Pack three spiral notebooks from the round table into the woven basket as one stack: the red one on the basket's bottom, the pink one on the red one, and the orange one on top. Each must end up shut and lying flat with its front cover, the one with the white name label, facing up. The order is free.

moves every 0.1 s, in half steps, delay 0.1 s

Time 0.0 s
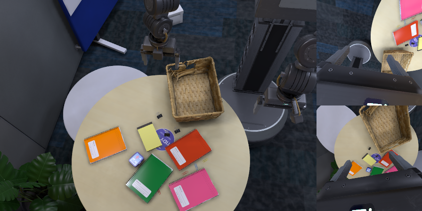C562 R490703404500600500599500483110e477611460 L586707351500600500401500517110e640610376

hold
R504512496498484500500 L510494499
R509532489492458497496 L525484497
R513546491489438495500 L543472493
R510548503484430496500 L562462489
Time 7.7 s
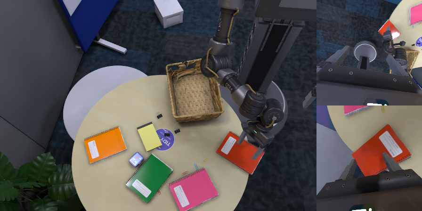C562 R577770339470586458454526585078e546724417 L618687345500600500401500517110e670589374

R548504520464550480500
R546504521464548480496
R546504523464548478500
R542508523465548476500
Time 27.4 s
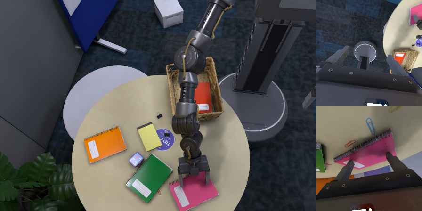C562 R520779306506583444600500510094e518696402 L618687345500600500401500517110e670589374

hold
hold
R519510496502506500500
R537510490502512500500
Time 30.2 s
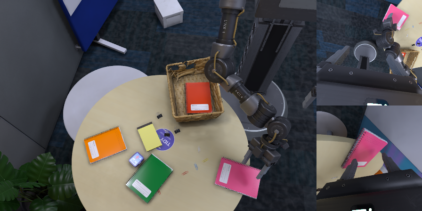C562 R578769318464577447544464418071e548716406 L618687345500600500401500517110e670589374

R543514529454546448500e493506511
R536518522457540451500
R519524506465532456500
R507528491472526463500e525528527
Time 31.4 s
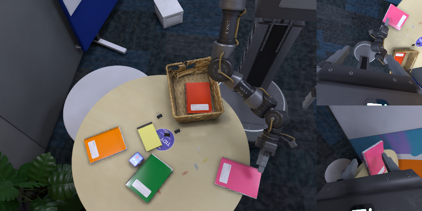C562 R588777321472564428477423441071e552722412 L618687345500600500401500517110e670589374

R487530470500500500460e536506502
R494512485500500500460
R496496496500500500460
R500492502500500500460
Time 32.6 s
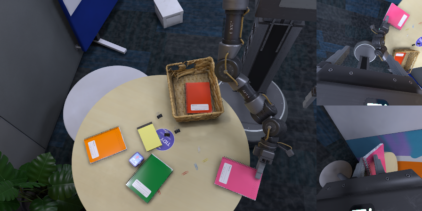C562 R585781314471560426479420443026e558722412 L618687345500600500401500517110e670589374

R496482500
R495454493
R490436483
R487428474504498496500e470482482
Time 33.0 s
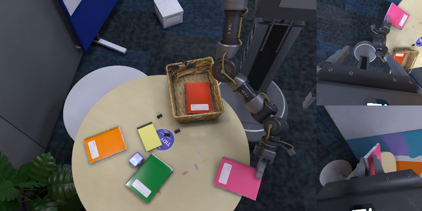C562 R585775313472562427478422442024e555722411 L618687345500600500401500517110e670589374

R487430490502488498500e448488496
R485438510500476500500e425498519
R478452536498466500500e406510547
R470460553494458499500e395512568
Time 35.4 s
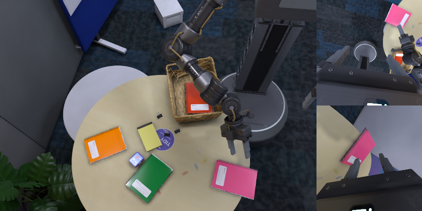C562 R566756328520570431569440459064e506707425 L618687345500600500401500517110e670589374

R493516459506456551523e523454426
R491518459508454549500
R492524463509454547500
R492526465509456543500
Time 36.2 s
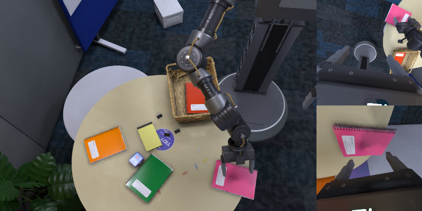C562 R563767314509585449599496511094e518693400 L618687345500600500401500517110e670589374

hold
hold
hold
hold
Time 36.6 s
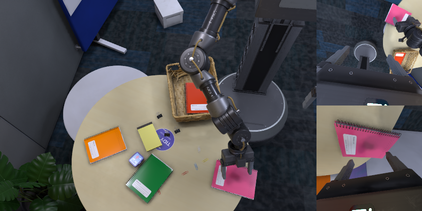C562 R562769313508586450599500517094e521692398 L618687345500600500401500517110e670589374

R502530500
R502560498
R504564500
R500542500500502500500
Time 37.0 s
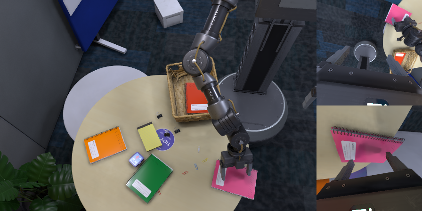C562 R563776313508587451599500516094e524695398 L618687345500600500401500517110e670589374

R502522502
R500512502
hold
hold
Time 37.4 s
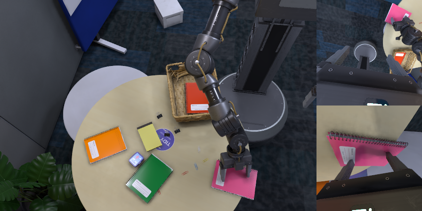C562 R563779313508586450599500516094e526697398 L618687346500600500401500517110e670589374

hold
R510512519502504500500e495504505
R520512539502508500500e488512513
R529512558502512500500e485520522
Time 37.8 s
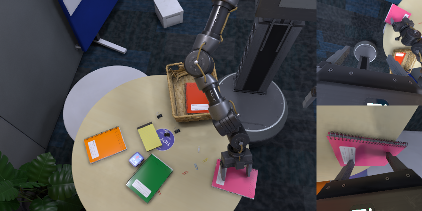C562 R564779314507586449599500514094e525697398 L618687345500600500401500517110e670589374

R533512564502514500500
R532512568504516500500
R531512564504514500500
R528512556504512500500
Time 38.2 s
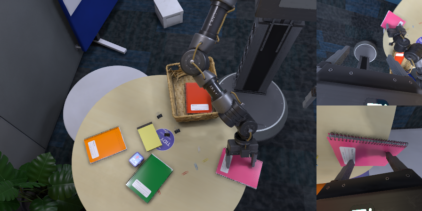C562 R570779326501586449600500503094e522701403 L618687345500600500401500517110e670589374

R523508547502510500500
R512490532
R506468517502498502491
R513454510496476520500e496476481
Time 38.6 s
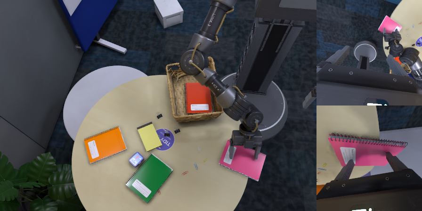C562 R574778334498586449600501498094e522705407 L618687345500600500401500517110e670589374

R526460517489454539490e503470472
R543478527488442553500e518474466
R552494534489440559493e539484462
R556502535490444565500
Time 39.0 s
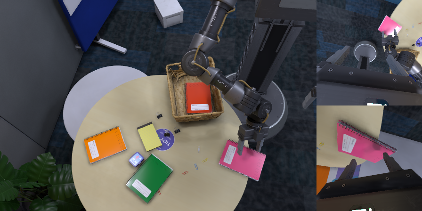C562 R580771338492581442592529528072e522701403 L618687345500600500401500517110e670589374

R555506531494448568500
R550508522498454568500
R539510509500464564500
R523518495504472555500
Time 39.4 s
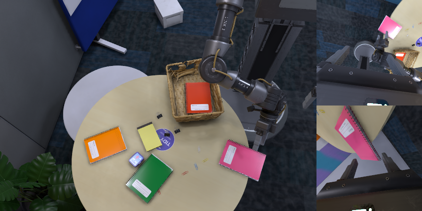C562 R590772343478572434554565553072e537702396 L618687345500600500401500517110e670589374

R508524485505480543500
R496516483503490525500
hold
hold
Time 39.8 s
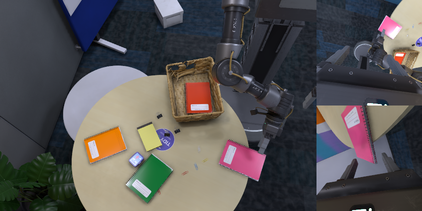C562 R592776341468567433529575560072e551703393 L618687345500600500401500517110e670589374

R500500502500500500500
hold
hold
R494522481
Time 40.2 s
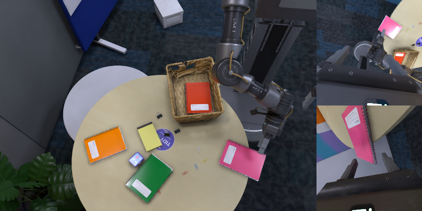C562 R592776341468567433528575560072e551703393 L618687345500600500401500517110e670589374

R484542462
R481542455
R488530468502500498460
R494510485502500498460
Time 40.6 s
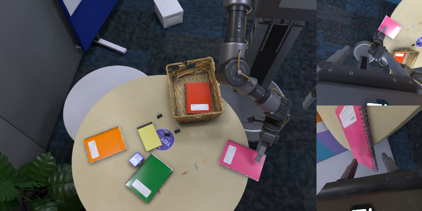C562 R589783334468567433528575560072e554698389 L618687345500600500401500517110e670589374

R496494498500500500460
R500492502500500500460
R500498502500500500460
R500500500500500500460
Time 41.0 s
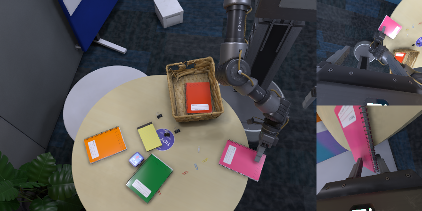C562 R589783333468567433529574561034e554698389 L618687345500600500401500517110e670589374

hold
hold
hold
hold
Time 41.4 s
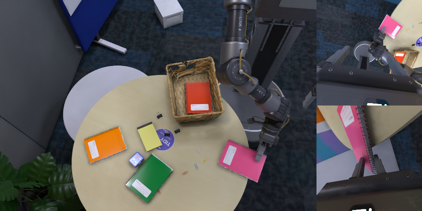C562 R589781333467564431528577558028e555697389 L618687346500600500401500517110e670589374

hold
R498480500e487488494
R496448496
R492432483
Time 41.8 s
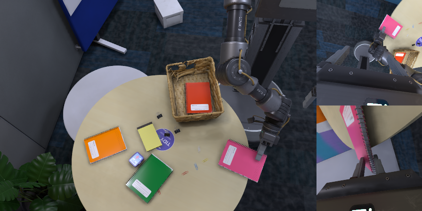C562 R589777333467564431527577558023e554697388 L618687345500600500401500517110e670589374

R485434476508498497500
R482432486511486495500
R479434508513474495500
R471430525515464496500e402436497
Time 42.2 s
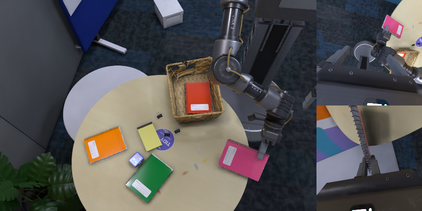C562 R586763330472567432525574563011e546692387 L618687345500600500401500517110e670589374

R463434542519456496500e387420505
R453438557521450496500
R445444572522446499500
R440448582520442500500
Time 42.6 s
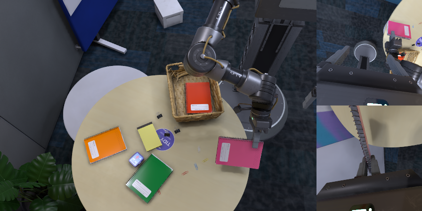C562 R578750339495576435505565576011e523678389 L618687345500600500401500517110e670589374

R437454587518438502500
R437460591512438501500
R434462597508436501500
R436466601504436500500
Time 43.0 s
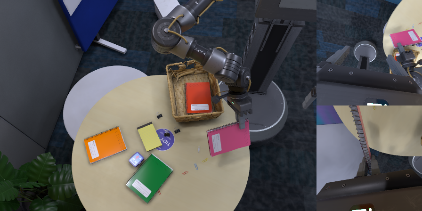C562 R565742357519583448471556578011e496666406 L618687345500600500401500517110e670589374

R436468603500436500500
R433474605498438500500
R433478609496436498500
R435482611495438493500
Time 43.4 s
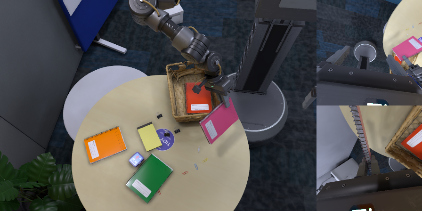C562 R552736378539583461440555558011e477660435 L618687345500600500401500517110e670589374

R434484613495438491500
R434486615495438489500
R434490615495440487500
R439496612496442485500
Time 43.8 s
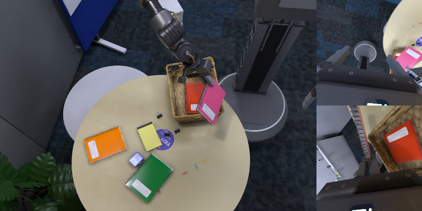C562 R539733401558579480425561526011e470654462 L618687345500600500401500517110e670589374

R444500602498446486500
R454504583501454490500
R462508564501462494500
R480506536500476498500
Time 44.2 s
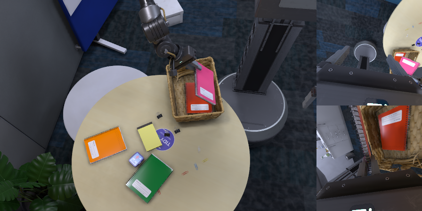C562 R528733420568574501426568499011e470651474 L618687345500600500401500517110e670589374

hold
hold
hold
R500530502
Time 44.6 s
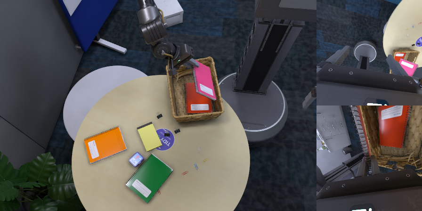C562 R527734423568573506427568493011e470651474 L618687345500600500401500517110e670589374

R500560500
R500580500
R500580498e501524458
R500574500
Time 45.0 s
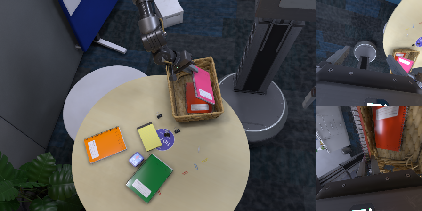C562 R527746423568573506427568494011e470654469 L618687345500600500401500517110e670589374

R500562500
R500548504
R500530502500500500525
R502514500500500504500
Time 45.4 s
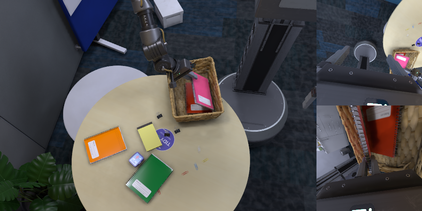C562 R526758424568573506427568494011e471659462 L618687345500600500401500517110e670589374

R504502498499500506540
R502498500499500508540
R502502500499500508540
R502506500497500508538
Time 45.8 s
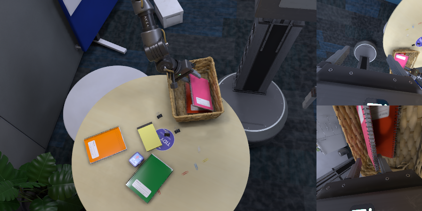C562 R527759424565576506424565493054e471660461 L618687345500600500401500517110e670589374

R504508500499500506540
R504508500499500506534
R506510501499500508500
R500518500499500508500
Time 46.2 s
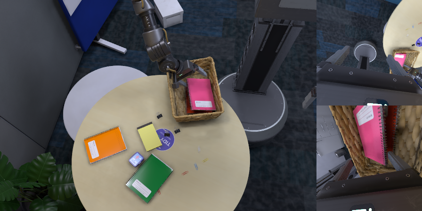C562 R527761424561579506422562493110e471660461 L618687345500600500401500517110e670589374

R494526499499500508500
R490532499499500508500
R490530499499500508500
R492524499498500516500
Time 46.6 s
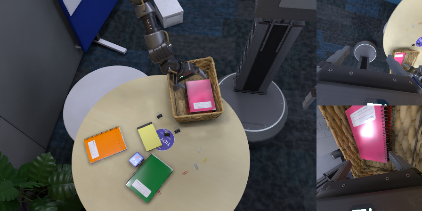C562 R526766423557582505418557492110e472662459 L618687345500600500401500517110e670589374

R494516501497500524500
R496512500497500530500
R496510500497500528500
R498506500498500518500
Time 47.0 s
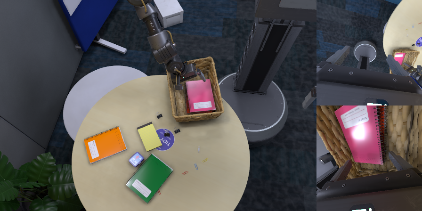C562 R525770423542591504410542492110e472663458 L618687345500600500401500517110e670589374

hold
hold
hold
hold
R490460499
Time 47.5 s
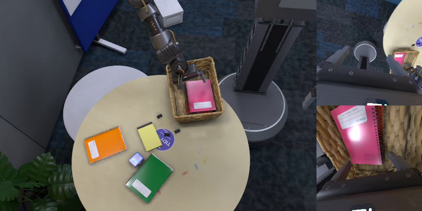C562 R525770423538593503408538491110e472663457 L618687345500600500401500517110e670589374

R478420497
R480396498
R484396498500502500495
R472408481496512500500
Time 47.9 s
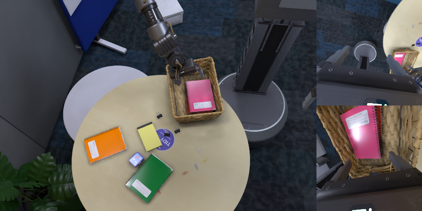C562 R522757423537593503408538491110e471656464 L618687345500600500401500517110e670589374

R451426456490524501489
R424464429486534502500
R404500410483538506496
R394524405483540508500
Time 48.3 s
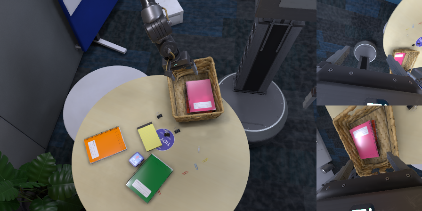C562 R512743415536593491407536503099e470651473 L618687345500600500401500517110e670589374

R390532405485540510496
R390534409484536512500
R388532408482534514496e499510456
R384532410482534516500
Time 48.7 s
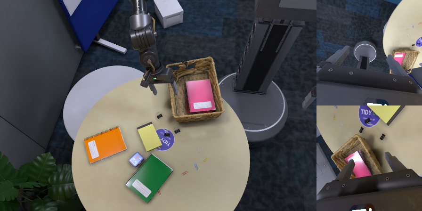C562 R490749396525593473408532524091e470653469 L618687345500600500401500517110e670589374

R382530410482532518496
R379532413482532520500
R379530415481530524500
R379530417484530530500
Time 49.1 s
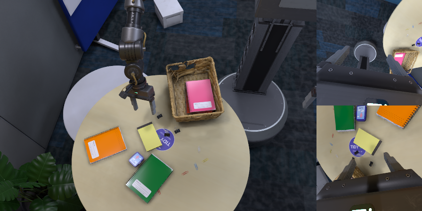C562 R466755378507591458412526540083e471656458 L618687345500600500401500517110e670589374

R381532420486530535500
R392536427490528535500
R410540441496526534500
R437540456499522528500
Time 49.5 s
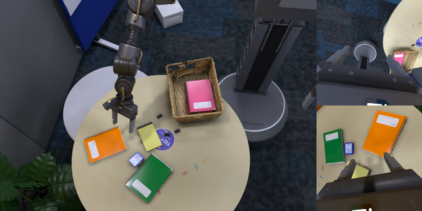C562 R442761362480585451418512556083e475665443 L618687345500600500401500517110e670589374

R459536471502518520500
R480522486503510512500
R495510495501504506500
hold
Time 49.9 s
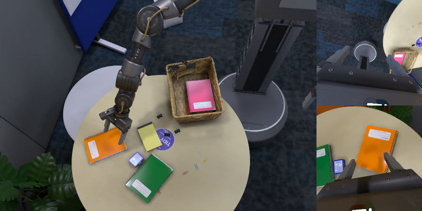C562 R432768356463581456424501565083e482673431 L618687345500600500401500517110e670589374

hold
hold
R502530500
R504558500
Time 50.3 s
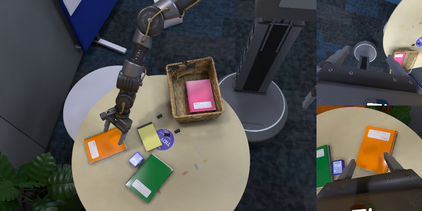C562 R432768356461581456425500566083e482674431 L618687345500600500401500517110e670589374

R504564500
R502544500
R502522502
R502514502
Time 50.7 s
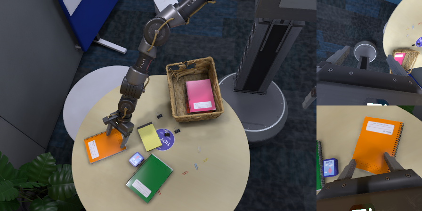C562 R433779356462581455424500566082e487682427 L618687345500600500401500517110e670589374

hold
hold
R504514517502508498500
R506512535502516498500
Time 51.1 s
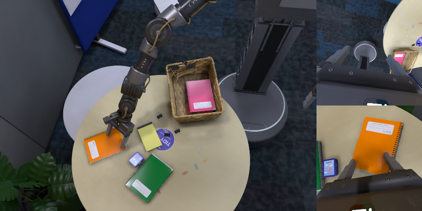C562 R433779356461580455425500566082e488683427 L619687345500600500401500517110e670589374

R508514555504524498500
R508514565504528498500e477482527
R508514571504532496500e480482532
R507514577504532496500e480486536
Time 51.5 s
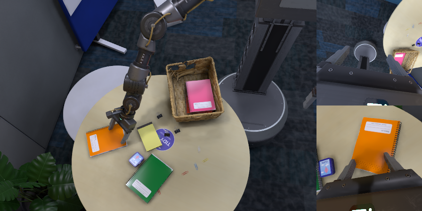C562 R434778363454580460435500576083e483680433 L619687345500600500401500517110e670589374

R507514581504532496500e481490538
R509514582502532498500e484490532
R508512584502534498500e486492533
R506514583504532496500
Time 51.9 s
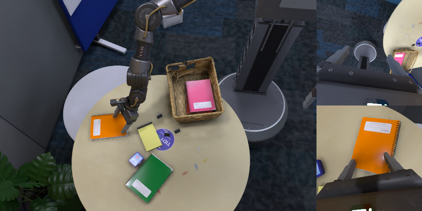C562 R436779378447580471454501589082e479676441 L618687345500600500401500517110e670589374

R504514585504532496500
R504512585502532496500
R506512585502532496500
R504512583502532496500
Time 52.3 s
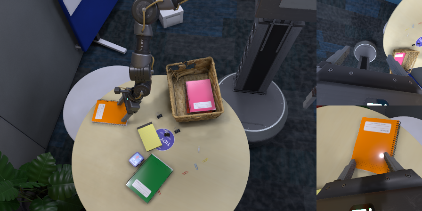C562 R437779394442580484474501597082e476674448 L619687345500600500401500517110e670589374

R505512577502528498500
R504512569502524498500
R503512561502522496500
R502510551502518496500
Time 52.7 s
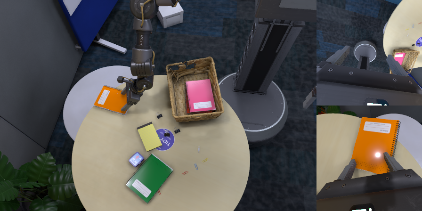C562 R438779408440580496494501600082e475673453 L619687345500600500401500517110e670589374

R500490534
R496470520498504498496
R476456519484504502500
R460458532467506504494
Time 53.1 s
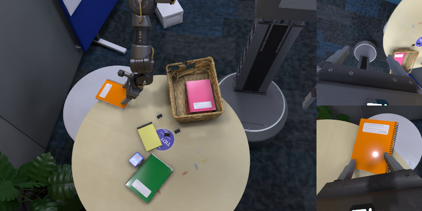C562 R438776415441581500502501600083e474671457 L618687345500600500401500517110e670589374

R448472548460506501500
R445486554458504499500
R447496558458502495500
R453500559457500493495
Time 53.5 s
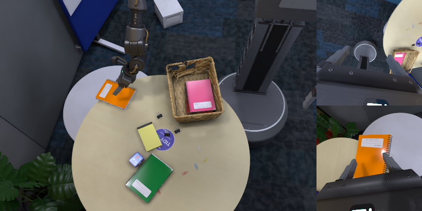C562 R429771424440578484506525597077e471662472 L618687345500600500401500517110e670589374

R463500560453500488500
R477502562452500482500
R493504556451500474500
R505508547451498470500
